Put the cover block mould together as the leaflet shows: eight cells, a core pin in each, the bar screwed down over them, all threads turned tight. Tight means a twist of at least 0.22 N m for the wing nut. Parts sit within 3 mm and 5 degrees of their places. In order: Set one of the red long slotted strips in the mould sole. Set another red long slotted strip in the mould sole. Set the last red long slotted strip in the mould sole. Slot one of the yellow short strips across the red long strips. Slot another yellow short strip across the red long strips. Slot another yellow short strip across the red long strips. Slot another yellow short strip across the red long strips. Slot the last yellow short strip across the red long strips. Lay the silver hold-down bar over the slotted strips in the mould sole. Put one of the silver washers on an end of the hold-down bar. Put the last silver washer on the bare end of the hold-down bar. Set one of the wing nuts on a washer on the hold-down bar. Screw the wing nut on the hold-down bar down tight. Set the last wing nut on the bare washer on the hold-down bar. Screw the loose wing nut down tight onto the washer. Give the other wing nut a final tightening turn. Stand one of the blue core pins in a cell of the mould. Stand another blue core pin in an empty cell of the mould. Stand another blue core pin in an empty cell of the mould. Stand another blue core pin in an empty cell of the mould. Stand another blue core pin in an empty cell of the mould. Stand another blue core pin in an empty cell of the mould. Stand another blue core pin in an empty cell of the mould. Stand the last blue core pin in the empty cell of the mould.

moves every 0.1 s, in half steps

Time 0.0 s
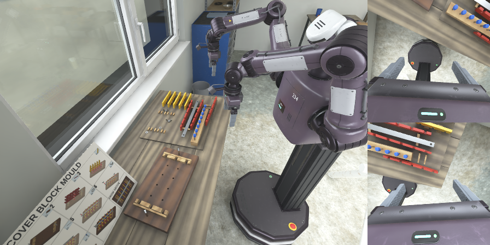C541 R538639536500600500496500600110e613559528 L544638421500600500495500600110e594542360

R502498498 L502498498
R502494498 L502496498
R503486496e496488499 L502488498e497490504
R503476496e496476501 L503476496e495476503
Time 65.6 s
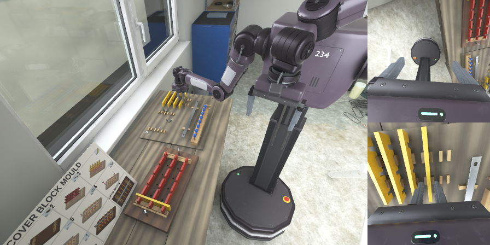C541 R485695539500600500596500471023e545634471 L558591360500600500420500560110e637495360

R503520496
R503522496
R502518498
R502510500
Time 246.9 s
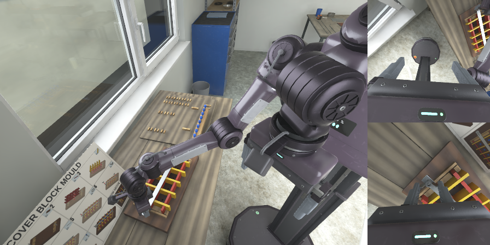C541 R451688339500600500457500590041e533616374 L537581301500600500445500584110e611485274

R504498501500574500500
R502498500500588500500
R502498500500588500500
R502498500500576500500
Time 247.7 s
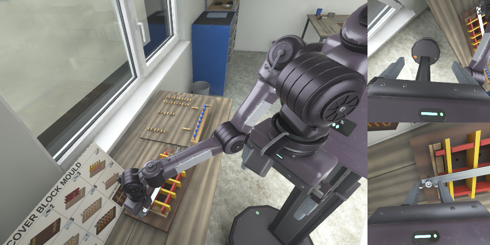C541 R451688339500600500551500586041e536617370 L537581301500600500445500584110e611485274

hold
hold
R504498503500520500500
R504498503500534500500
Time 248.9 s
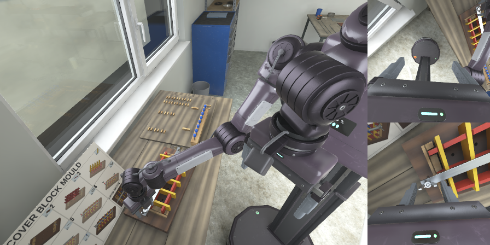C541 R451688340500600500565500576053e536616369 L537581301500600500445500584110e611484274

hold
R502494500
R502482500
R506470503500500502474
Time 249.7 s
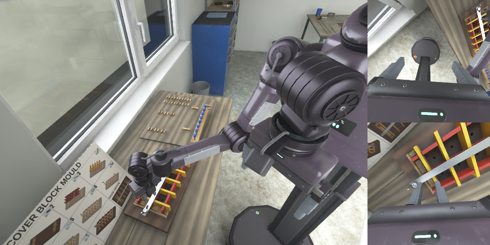C541 R458679352499600500576501565027e544622375 L537581301500600500445500584110e611485274

R552500591500534498500
R552502591500534498500
R551502591500534500500
R551500591500534500500
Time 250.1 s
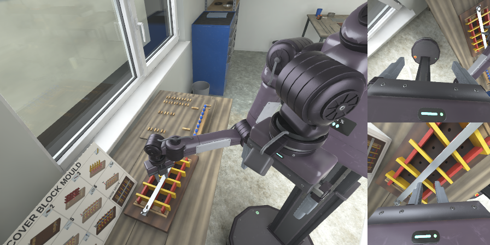C541 R469680372499600500590501543027e557627383 L537581301500600500445500584110e611485274

R553500589500534500500
R552502591502534500500
R551502591502534498500
R551500591500534498500
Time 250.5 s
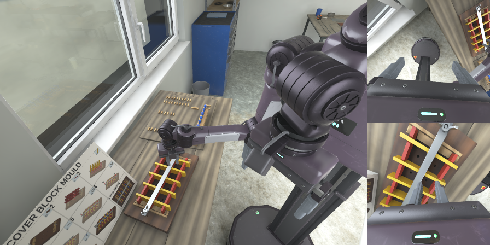C541 R479680393500600500598500517027e568628388 L537581301500600500445500584110e611485274

R551500591500534500500
R551502591500534500500e535502497
R551502589502534500500
R553500589502534500500
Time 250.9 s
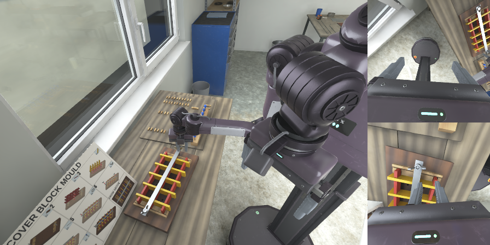C541 R490681413499600500600501491027e575629388 L537581301500600500445500584110e611485274

R551500591500534500500
R551502591500534500500
R547502586502532500500
R544504580502530498500
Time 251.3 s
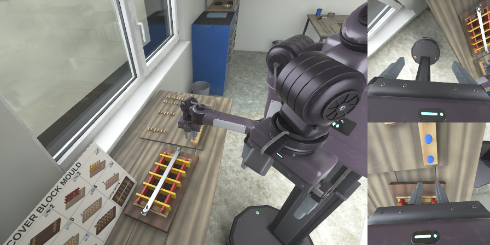C541 R501682433499600500594501466027e577629387 L537581301500600500445500584110e611485274

R537506562500524498500
R527508545500518500500
R518508529500512500500
R512508516500506500500
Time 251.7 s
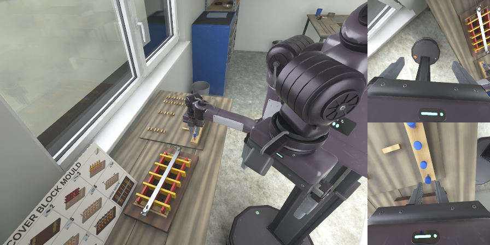C541 R506684442500600499589500455027e575629387 L537581301500600500445500584110e611485274

R507506509
R504506503502502500500
R502504500
hold
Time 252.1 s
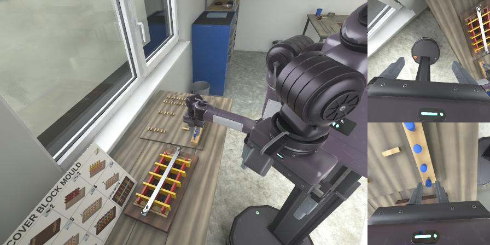C541 R506685443500600500589500454027e575629387 L537581301500600500445500584110e611485274

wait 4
R502500498
hold
hold
hold
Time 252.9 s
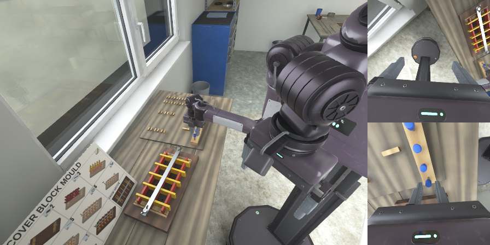C541 R506685443500600500589500454027e575629387 L537581301500600500445500584110e611485274

R502512498
R500526498500498500500
R500522500
R502510500
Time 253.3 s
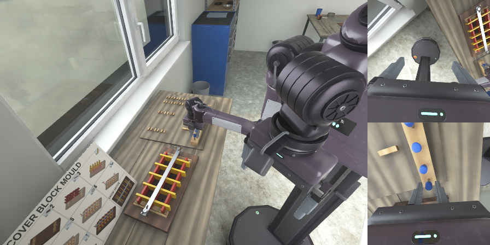C541 R506690443500600500589500454027e573629385 L537581301500600500445500584110e611485274

hold
hold
R504498501500500500472
hold
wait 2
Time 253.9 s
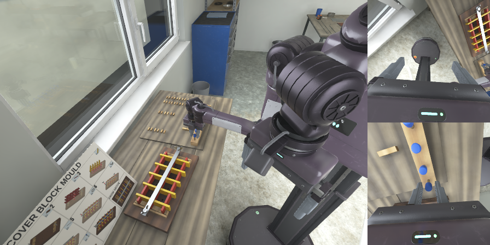C541 R506690443500600500589500454027e573629385 L537581301500600500445500584110e611485274

hold
R502498498
R502496498
R502488498
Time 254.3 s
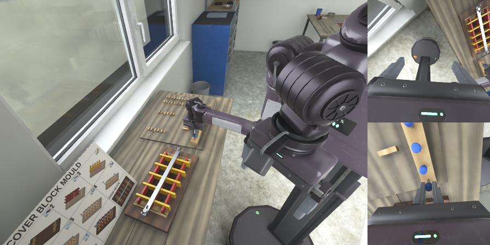C541 R506690443500600500589500454014e573629385 L537581301500600500445500584110e611485274

R502476498
R502460498
R501448494
R489446470
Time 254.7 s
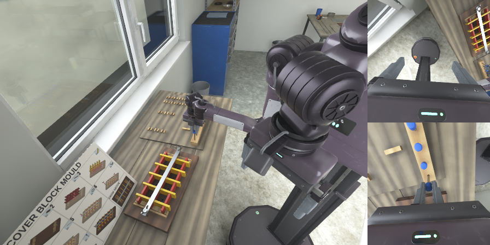C541 R505681441500600501589500454014e576629388 L537581301500600500445500584110e611485274

R475450441
R466466422
R462482409
R458488404
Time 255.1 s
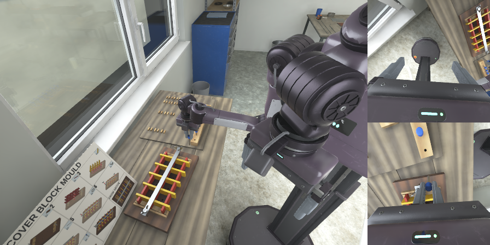C541 R497674423501600501589500454014e579628392 L537581301500600500445500584110e611485274

R458490406
R458490406
R458490404
R458490404
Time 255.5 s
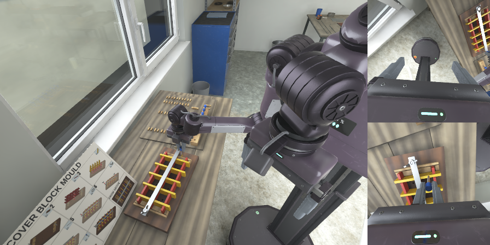C541 R487673402501600501589500454014e575628395 L537581301500600500445500584110e611485274

R458490404
R458488406
R458488406
R458490404
